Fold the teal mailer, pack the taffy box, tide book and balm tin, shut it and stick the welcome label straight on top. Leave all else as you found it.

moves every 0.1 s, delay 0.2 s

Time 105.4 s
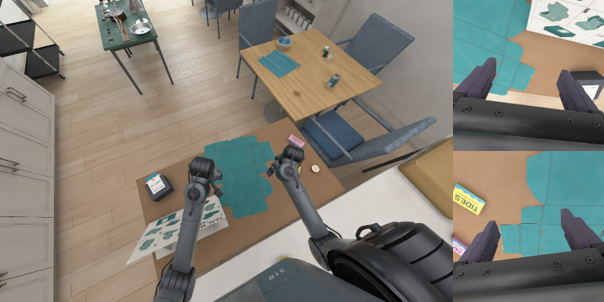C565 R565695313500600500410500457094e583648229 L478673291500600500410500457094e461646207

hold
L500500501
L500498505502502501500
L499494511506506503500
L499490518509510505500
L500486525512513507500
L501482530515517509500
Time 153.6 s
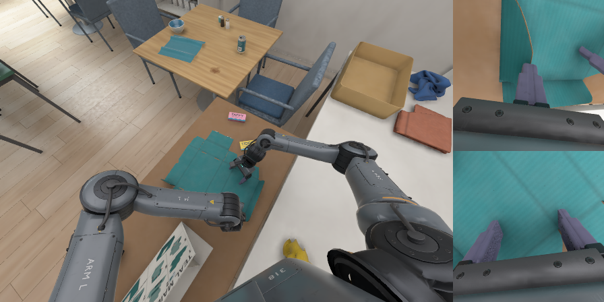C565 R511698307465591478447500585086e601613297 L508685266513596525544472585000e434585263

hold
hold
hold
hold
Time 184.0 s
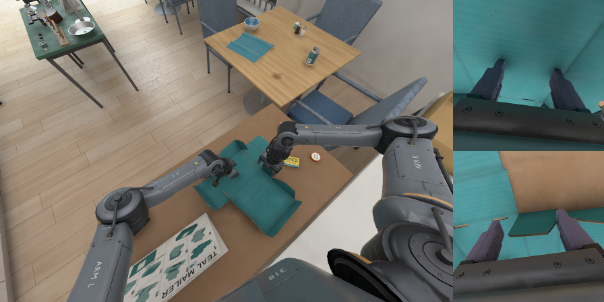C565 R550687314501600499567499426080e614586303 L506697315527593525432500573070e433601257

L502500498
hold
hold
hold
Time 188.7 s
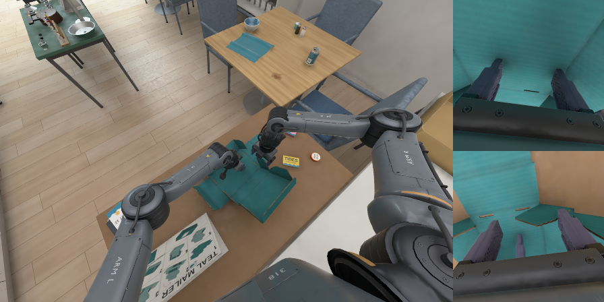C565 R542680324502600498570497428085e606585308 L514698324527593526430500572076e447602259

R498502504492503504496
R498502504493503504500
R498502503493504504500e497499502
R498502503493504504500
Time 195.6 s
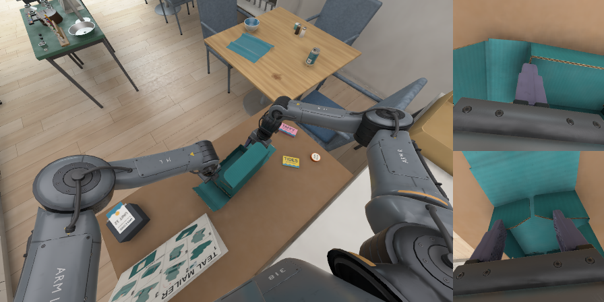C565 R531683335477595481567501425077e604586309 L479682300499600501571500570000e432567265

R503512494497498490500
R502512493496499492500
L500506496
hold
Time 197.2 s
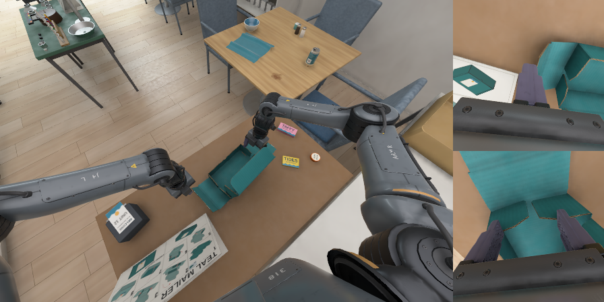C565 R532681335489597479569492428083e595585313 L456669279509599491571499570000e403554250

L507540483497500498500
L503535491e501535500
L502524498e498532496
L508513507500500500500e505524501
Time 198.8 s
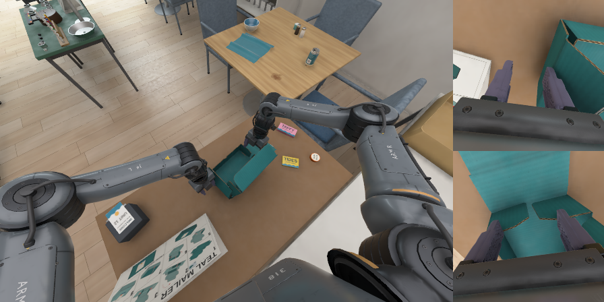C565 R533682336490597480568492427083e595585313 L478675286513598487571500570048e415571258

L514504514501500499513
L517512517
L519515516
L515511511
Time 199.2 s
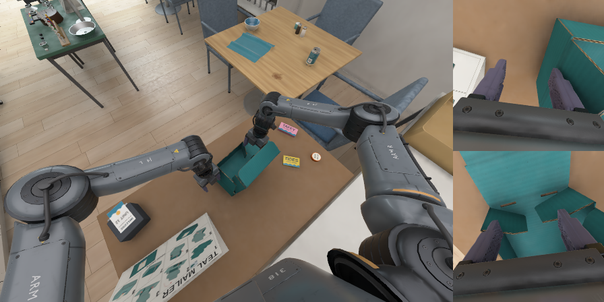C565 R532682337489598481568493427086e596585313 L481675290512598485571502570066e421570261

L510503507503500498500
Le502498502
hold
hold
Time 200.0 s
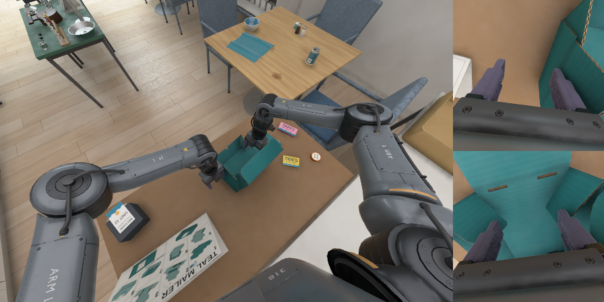C565 R532684334492597477568489428085e593586314 L485678294513598486571501570070e427572263

hold
hold
hold
hold
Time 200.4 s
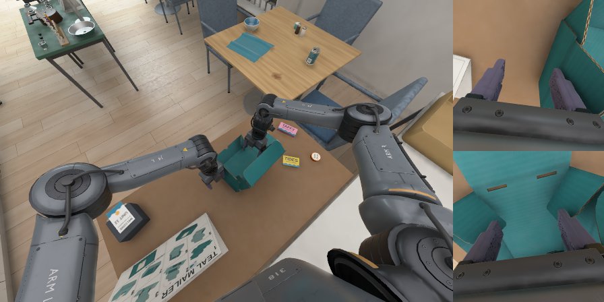C565 R532684334492597477568488428085e593586314 L485678294513598486571500570070e427572263

hold
hold
hold
hold
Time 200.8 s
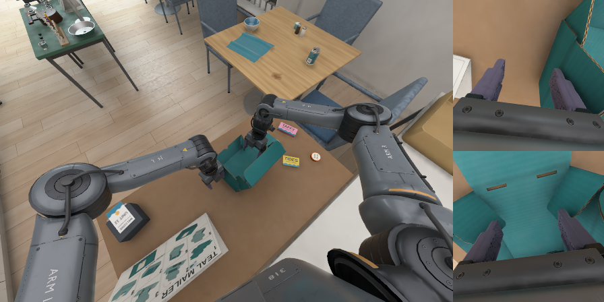C565 R532684334492597477569489428085e593586314 L485678294513598487571500570070e426572263

L493499493
L484496485
L476487480
L474477479
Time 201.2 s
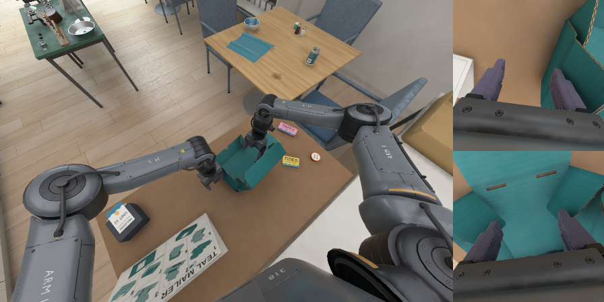C565 R532684334492597477568489428085e593586313 L483677292513598487571500570070e425572262

L480467486
R501501500 L490461495500499500500e485473491
R502495501 L503463508500492500500e496478497
R503489501e504491501 L514471518501484500506e506487503
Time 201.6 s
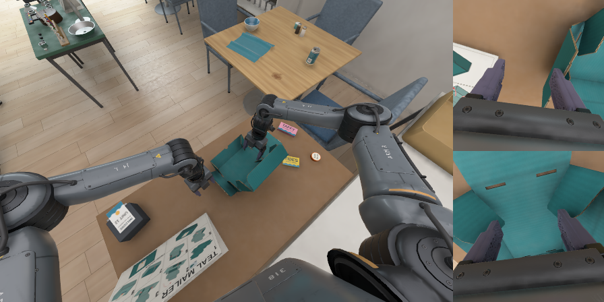C565 R532684334492597477569489428085e593586314 L474665285513598487571499570070e412565256

R504483503e504484502 L523485524502477500500
R505479506501500500500e505482502 L529498528502474500500
R509480507503500499500e509485500 L530506529502473499500
R512481510505500499483e513487497 L531507529503472498500
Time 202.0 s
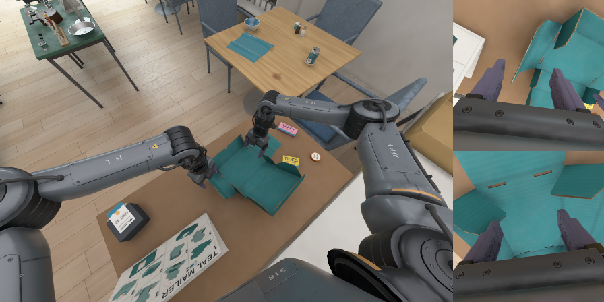C565 R533679335492597478569489428085e594583314 L481656293516599494549498587070e413559257

R514485512506499500500e516489495 L530508529502472497500
R516488515507499499500 L530507529502473496500
R518489516507500499500 L530508528502473496500
R517490515506500499500 L529509528502473495500
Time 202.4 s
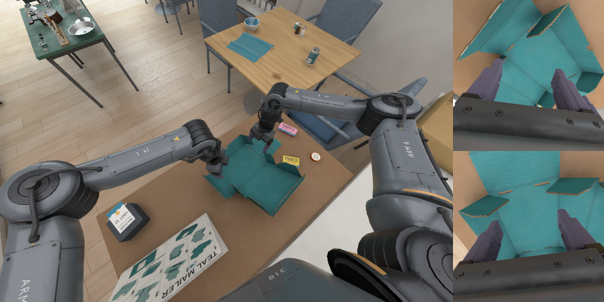C565 R539671340493599486569494428078e600577313 L494659306520598504508494599076e423566262

R514493512505500499500 L529515527501473494500
R509495508504499500500 L526520524501473494500
R504498503 L522526520501474493500
L519531517501474492500
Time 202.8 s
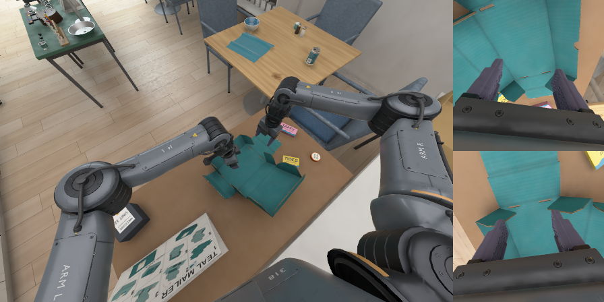C565 R546667346494600494569500428068e605574311 L507664318524596515467494594076e434575265

R500500500 L516535515501478493500e517528496
L514536513501483494500
L511530509501490497500
L507522505
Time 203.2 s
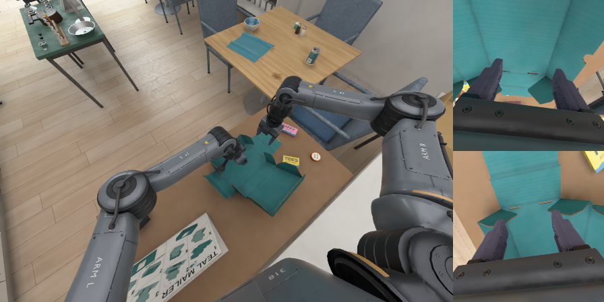C565 R546667346494600495570501428068e606574310 L516678326527593524435499576076e442588264

L503511503
hold
hold
hold
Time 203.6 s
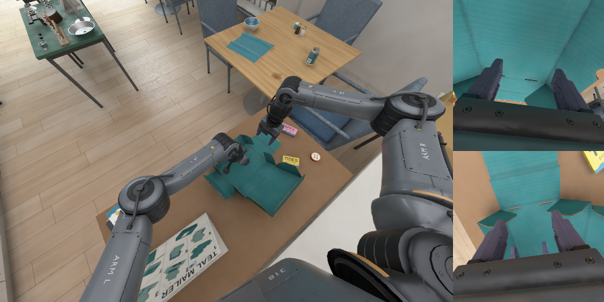C565 R546667346494600495570501428068e606573310 L518686328527593526431500572076e449594263

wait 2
R499500500 L500501501
hold
L501500501
hold
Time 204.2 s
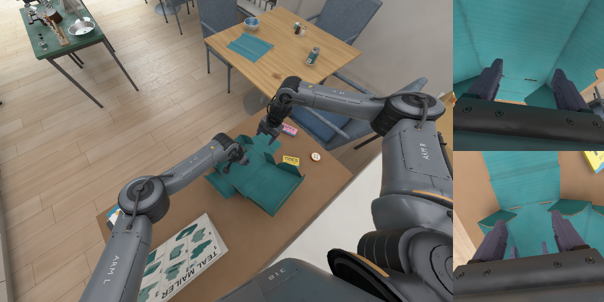C565 R546667346494600495570501428068e606574310 L518686328527593526431499572076e449594263

hold
hold
L500508501
L501517503
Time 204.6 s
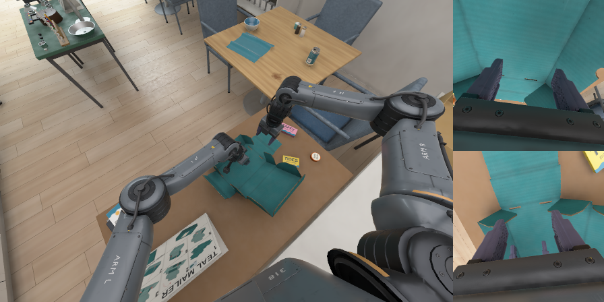C565 R546667346494600495570501428068e606574310 L519686328527593526431499572076e450594263

L503520503
L503519503
L501514503
L500510501
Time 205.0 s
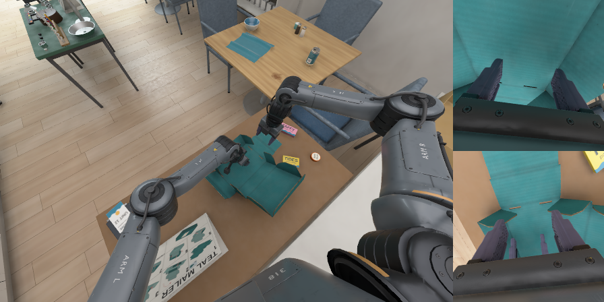C565 R546667346494600495570500428068e606574310 L519693330527593526431499572076e454597262

L499508500
L500508500
R500501495 L500507500
R500501490500500499500 L500509500
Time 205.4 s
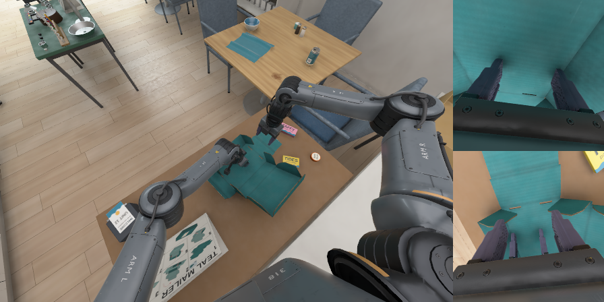C565 R546667346494600495570501428068e606574310 L519697330527593526431500572076e457600260

R501502484501501499500 L500509499
R501502481501500499500 L499509498
R501502479501500499500 L498509495
R499501479501500499500 L496509492500500500500
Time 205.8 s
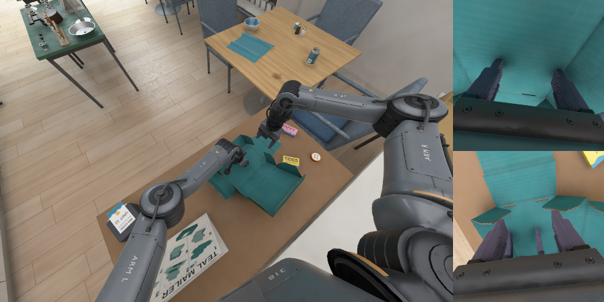C565 R546668341495600496569501428068e608574309 L519698330527593526431500572076e458600260

R499502477501500499500 L494509488
R499503476500500499500 L491510483
R499503476500500499500 L489510480e483502498
R499503477501500499500 L488510478e483501498
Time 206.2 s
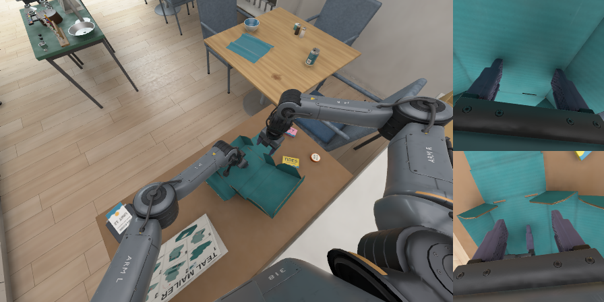C565 R546668332497600498569501428068e611575307 L519697328528592527431500572076e453601260

R500503477501500499500 L487510476
R499503477500500499500 L488510477
R499502482500500499500 L489510480
R499502487 L490510482
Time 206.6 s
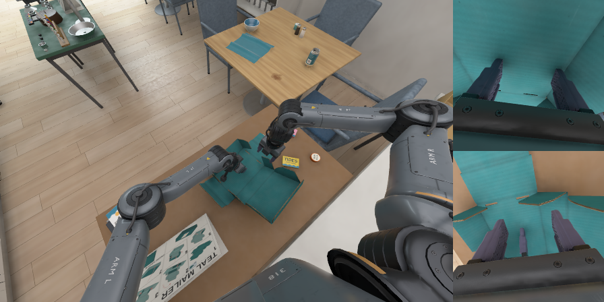C565 R546669323498600500569501428068e613575306 L515698322528592528430500572076e445601259

L493510487
hold
hold
hold
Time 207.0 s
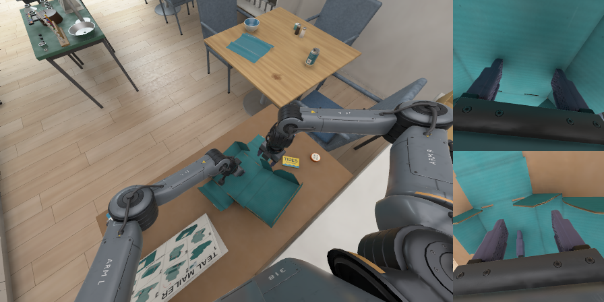C565 R546670319499600500569501428068e613576305 L513698318528592528430500572076e439602258

R499501497
hold
R499501496
R499502495
R499502495
hold
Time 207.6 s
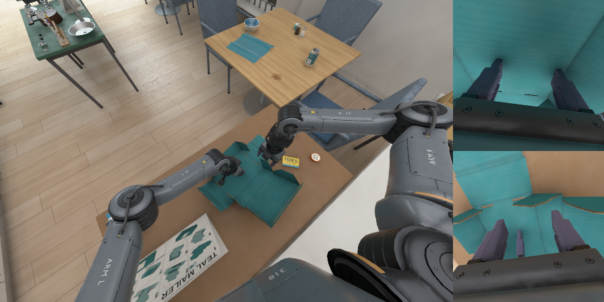C565 R546670319499600500569501428068e613576305 L513698318528592527430500572076e439602258

hold
R504508501500499500500 L496511493
R508517504500497500500 L497512494
R507521503500497500500 L497513494
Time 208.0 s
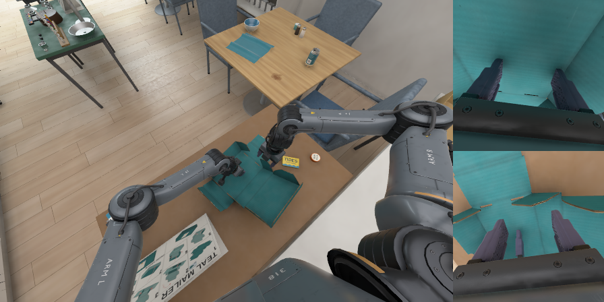C565 R546670319499600500570501428068e613576305 L513698318528592527430500572076e440602258

R504521500500497500500e497504501 L498514495
R501514500
R498506502
R496503503
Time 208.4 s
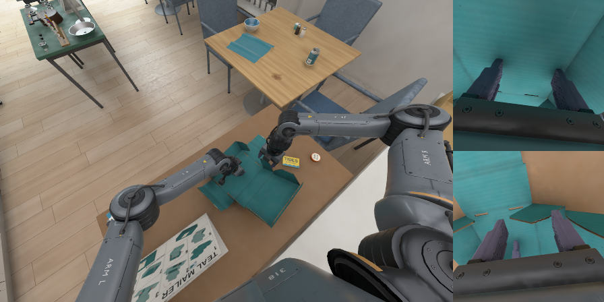C565 R549679320500600500573500431068e614578305 L513698319528592527431500572076e440602258

R494503503
R492502505499500499500
R490503507
R491503506496501501500
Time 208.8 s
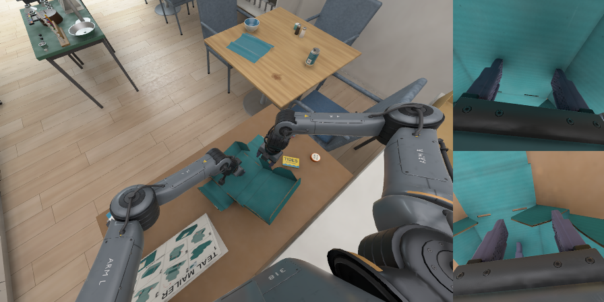C565 R547680322500600499573499432068e611579306 L513698319528592527430500572076e440602258

R496504502493502502500
R498504501492503503500
R498504501492503503500
R498504501492504504500
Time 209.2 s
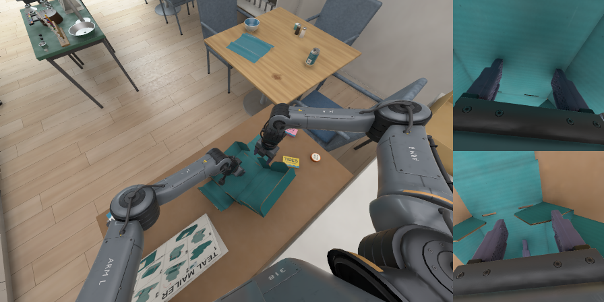C565 R544679325500600491572494430068e607579309 L513698318528592527430500572076e441602258

R498504501493504504500
R498504501493504503500
R498503501493505504500
R498503501494505505500
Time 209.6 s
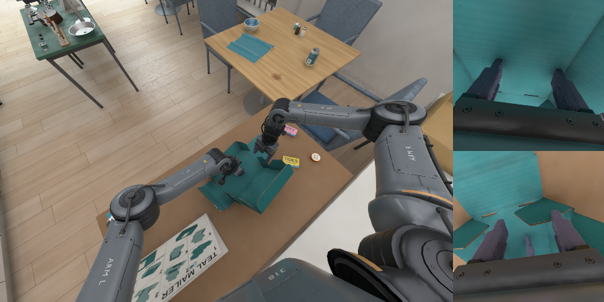C565 R543680327494598479568489428068e605580310 L513698318528592527430500572076e440601258

R499503501495506505500
R498502502496506506500
R498502502496506506500
R497503505498508506500
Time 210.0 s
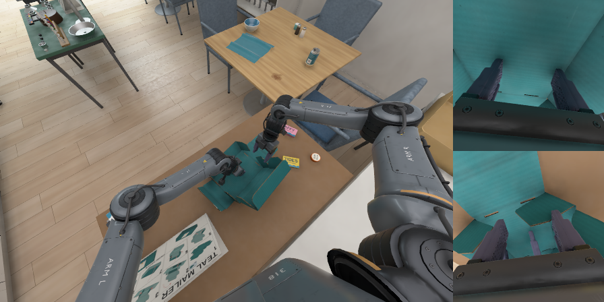C565 R542680328486595471563486423068e605581310 L513698318528592527430500572076e440601258

R495503508502510505500
R494503508504511504500
R494503508505512504500
R495505508506511503500
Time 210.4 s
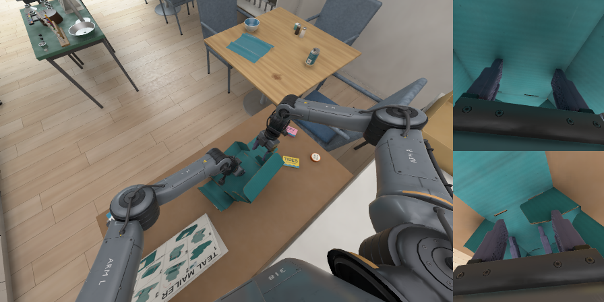C565 R541681332475593473553490416068e607583308 L513698318528592527430500572076e440601258

R495506507507509502500
R496507505507508500500
R497508502507506498500
R498510500506503499500
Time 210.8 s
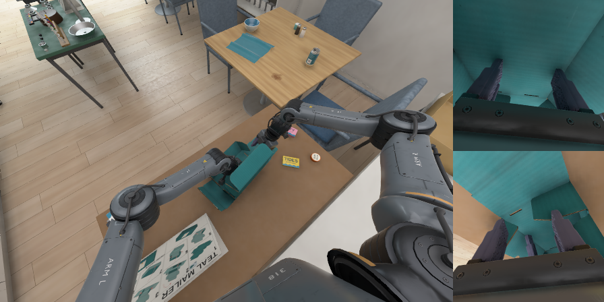C565 R538683336468594486540500408068e612583305 L513698318528592527430500572076e440602258

R498513500505501501500
hold
hold
L496502496500501501460
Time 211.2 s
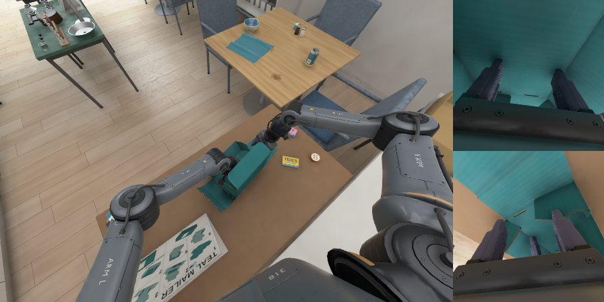C565 R538683336469595491537503407069e613584304 L513698318527592527430500572076e440601258

L494490498500503502460
L488475504501514506460
L482464513502525511500e503460516
L477464516501530513460
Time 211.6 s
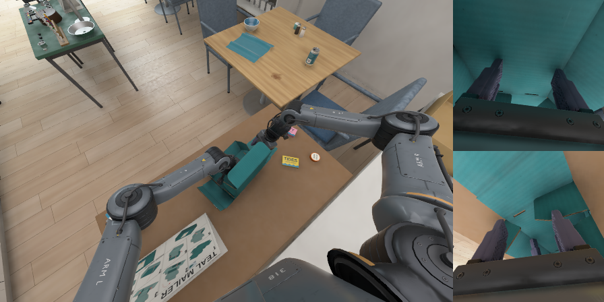C565 R538682336469595490536502407068e613583304 L512694318526593525434498575072e439600259

L474467516501531513460
L469471515500531512464
L465475511499531512500
L460483503499531511500
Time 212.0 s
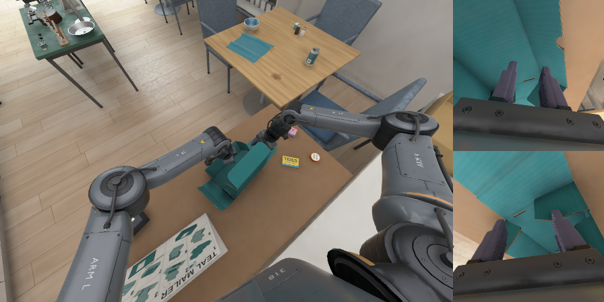C565 R538683336469595490536502407069e613584304 L502679326518597518476487596036e441583265

L457493493498531510500
L458498480497532509500e483477497
L465500470497532508500e480477498
L470504463496531508500e482481497
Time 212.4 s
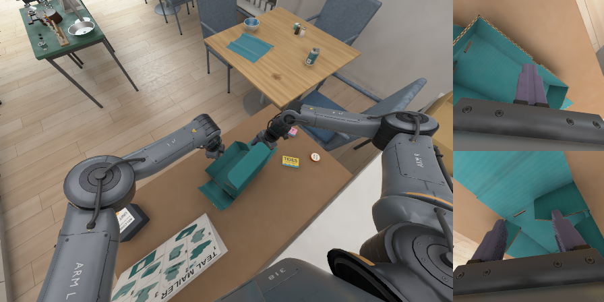C565 R538683336469595490536502407069e613584304 L485673326509599509526489596000e439571266

L476508462496529507500e487485497
L484513473497519504500
L492517487498508502500
L497512494
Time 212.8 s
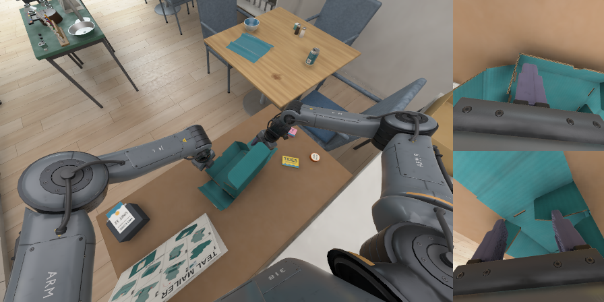C565 R538684336469595490536502407069e613584304 L473676311501600502566498575000e431563265

hold
L498500499500500500500
hold
hold
L500502497
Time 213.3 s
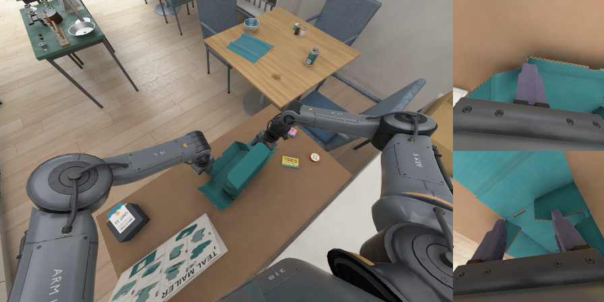C565 R538684336469595490537502407069e612584304 L472680309500600501569500573000e431565265

L502503494
L504503493
L504503492
L508502489
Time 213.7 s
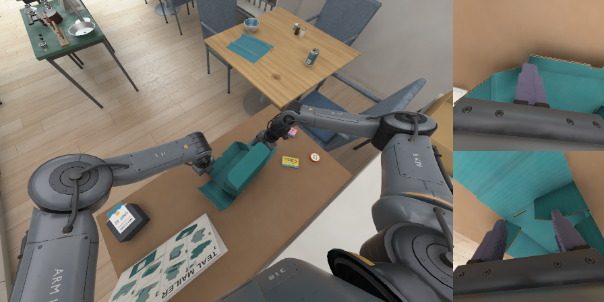C565 R538684336469595490537502407069e612584304 L473681307500600501569500573000e431566265

L512503484
L515506482
R498513499505500501500 L514508483
R496513498505493501500 L513511484
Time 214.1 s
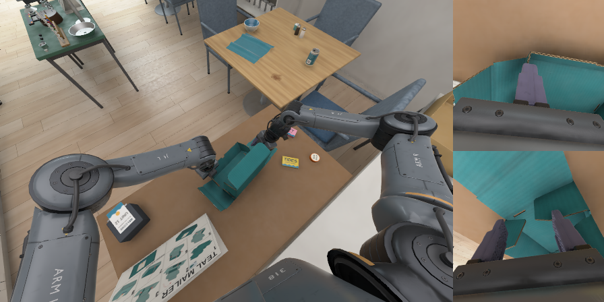C565 R538684336469595490537502407069e612584304 L478681303500600501569500573000e432566265

R494513497505486501500 L511512486
R493513496505484501500 L505510491
R493513496505483501500
R493513496505483502500
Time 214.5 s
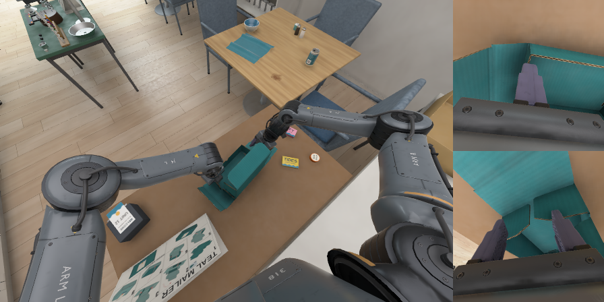C565 R537684336470595487549503413069e611584305 L483683298500600501569500573000e434568265

R493513496505484501500 L500507496
R495515496504488495500
R496516497504493490500
R496515498504496493500
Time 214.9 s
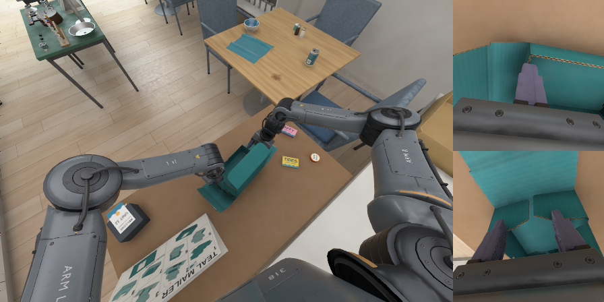C565 R535684334476595480568502427069e606584308 L484683298499600501568500573000e434568265

hold
R498515495
R498515495500500498500
hold
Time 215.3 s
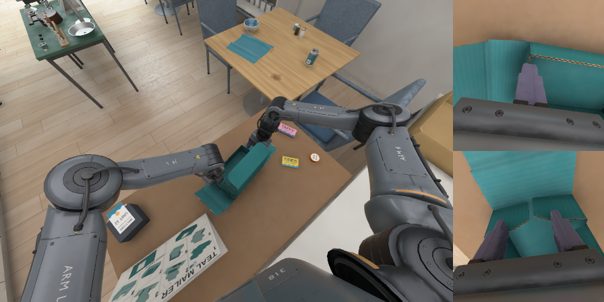C565 R534684335483597483572500430066e601584311 L484683297499600501568500573000e434568265

R498515495499500498506 L499505497
L499496496499500498500
R498515495499500497510 L499484495498500498500
R499514493497500495500 L496470493498500498500e488475497
R499513491495500493514 L493462488497500497500e481472493
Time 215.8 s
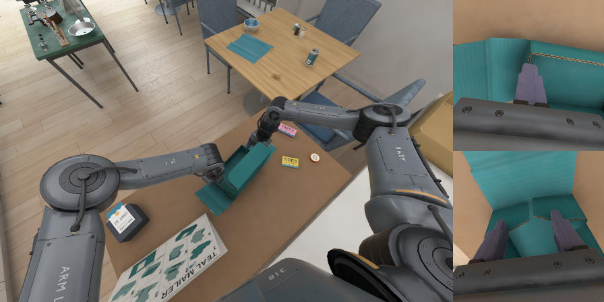C565 R534684335483597483572500430066e601584311 L484681297501600500568500573000e433568265

R499514490495500493500e481503508 L486467478497500497500e473476489
R499514490496500494507 L479477468497500498500
R500514491496499494500 L475487463497500498500
R501514492496499494507 L474496460497500498500
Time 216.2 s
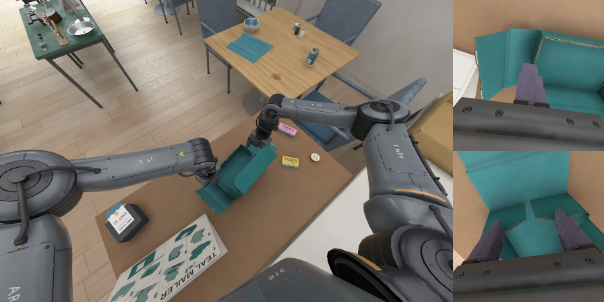C565 R535682334488597479571494430081e598583312 L481665290505600497568499573000e425556262

R501514492496500494500 L474502460497500497500
R500514493496500494507 L475508462497500497500
R500514493 L480520469497500498500e478510487
R500514494497500495500 L486532479497500498500e491521495
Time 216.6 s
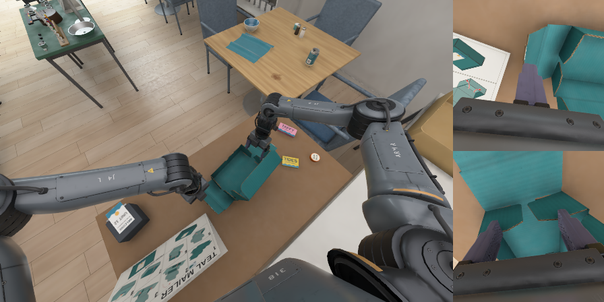C565 R536681333491596475571488431090e596582313 L470664274509599493568499573000e409554254

R500514494 L492540488497500498500e496527500
R500513494498500495500e489507502 L496542495497500498500e499536500
R500513495498500496500e488506503 L498534498498500498500e497536497
L498523498499500499500e498524497
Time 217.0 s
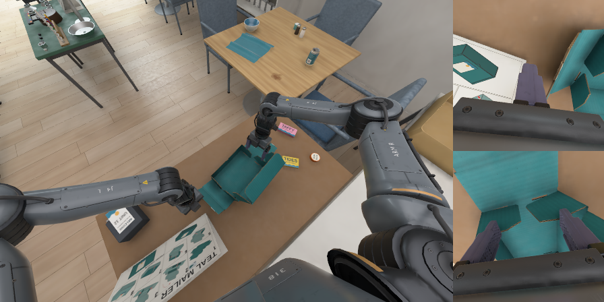C565 R536681332493596473571486431091e595582314 L466679266512599489568500573000e403562250

R499513496 L498512498
hold
hold
hold
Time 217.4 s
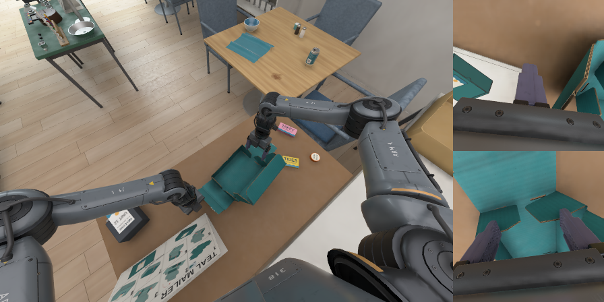C565 R536681332494596472571485431091e594582314 L466687266514598487568500573000e403573250

hold
hold
L496500498
hold
L497500498
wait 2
